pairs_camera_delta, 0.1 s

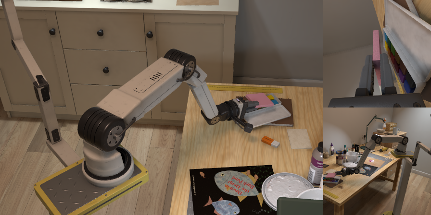R 334 -7 1780, 87 -16 46, -14 83 54, 9. Camera 1209, -5 -77 -63

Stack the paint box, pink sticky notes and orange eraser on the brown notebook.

position x=+10 y=+3 z=+3 rotation rx=+0.4 ry=-0.1 rz=-0.4 grip=-9
